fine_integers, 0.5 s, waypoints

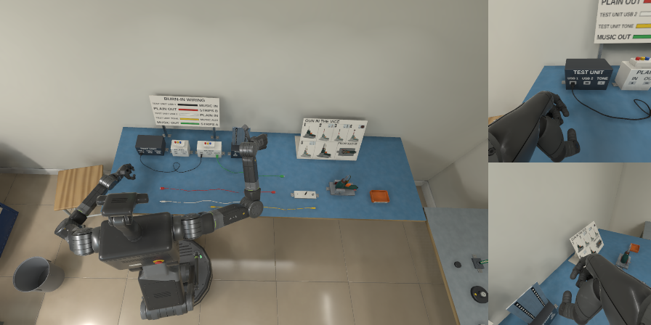R 459 -599 421, 63 13 -77, 19 -98 -1, 13, tips 18 27 106, 17 67 108, 6 44 74, -10 40 66, -22 39 60. L 527 132 64, 9 -56 -82, -99 -15 0, 14, tips 17 -27 107, 17 -68 108, 6 -43 74, -10 -40 66, -21 -39 60. Base. Camera -386 -327 1710, 47 -13 -87, -17 -98 5
45908,-59931,42056,-28747,-2748,-10407,1333,1775,2694,10638,1725,6700,10757,649,4352,7393,-992,4010,6629,-2160,3877,5956,52687,13197,6377,20320,-17422,6342,1359,1678,-2691,10681,1712,-6755,10799,628,-4345,7385,-995,-4010,6595,-2137,-3877,5974,0,0,0

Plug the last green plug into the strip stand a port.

45903,-59696,42184,-28750,-2740,-10414,1325,1760,2612,10620,1725,6694,10797,568,4314,7382,-995,4011,6573,-2094,3891,5899,52642,13302,6274,20315,-17420,6346,1364,1674,-2641,10679,1710,-6758,10792,627,-4394,7371,-996,-4009,6595,-2112,-3880,5987,-4,-2208,-104
